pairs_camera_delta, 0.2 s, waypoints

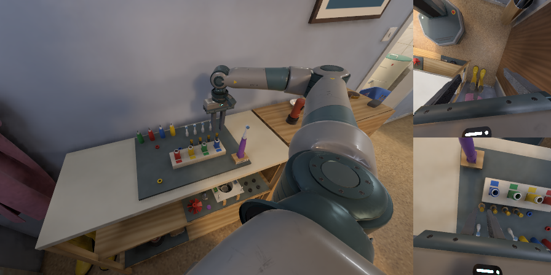R 52 -42 771, -1 72 69, -93 24 -26, 28. L -635 325 153, 0 72 70, -72 49 -50, 128. Base. Head -44 44. Camera 598, 0 -72 -70

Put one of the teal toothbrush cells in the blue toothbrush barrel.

R: position x=+0 y=+7 z=+6 rotation rx=+0.2 ry=+0.4 rz=+0.4 | L: position x=+0 y=+0 z=+0 rotation rx=+0.0 ry=+0.0 rz=+0.0 | base forward=+0 left=+0 turn_left=+0.0
